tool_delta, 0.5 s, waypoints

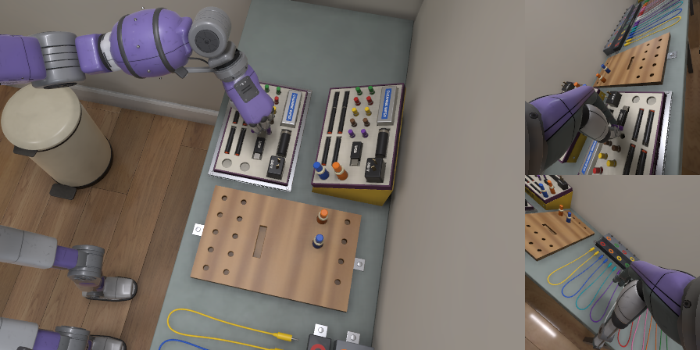R -215 785 -58, -10 99 0, 99 10 -7, 96, tips 15 -12 123, 21 106 124, 4 106 125, -13 107 122. L -29 871 463, 12 99 8, -58 0 81, 0, tips 15 -38 125, 16 -58 126, 6 -44 67, -10 -41 59. Base. Camera 914, -1 93 37, 100 2 0

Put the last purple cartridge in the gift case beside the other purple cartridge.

R500500500 L495504510499500500500t501495498i500505498m500500500r500500500
